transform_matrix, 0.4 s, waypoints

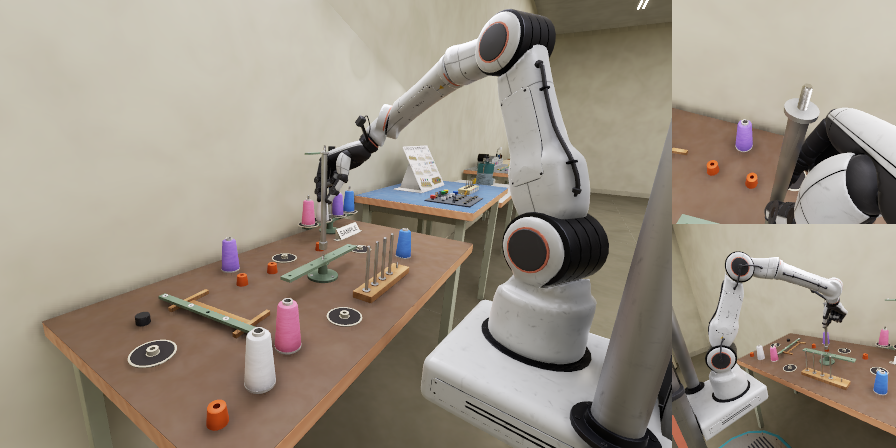R 674 -112 263, 1 41 -91, 100 0 1, 2, tips 22 51 177, 22 84 178, 9 64 89, -14 61 79, -31 59 72. Base. Camera -11 640 458, 62 -73 -27, -76 -65 3
matrix: -0.006 1.000 0.007 0.674 0.911 0.002 0.412 -0.112 0.412 0.009 -0.911 0.263; gripper: 0.002; thumb: 0.022 0.051 0.177; index: 0.022 0.084 0.178; middle: 0.009 0.064 0.089; ring: -0.014 0.061 0.079; little: -0.031 0.059 0.072
base: 0.000 0.000 0.000

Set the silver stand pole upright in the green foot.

matrix: 0.001 1.000 0.006 0.675 0.912 -0.003 0.411 -0.113 0.411 0.005 -0.912 0.253; gripper: 0.000; thumb: 0.025 0.069 0.171; index: 0.025 0.066 0.172; ring: -0.014 0.061 0.080
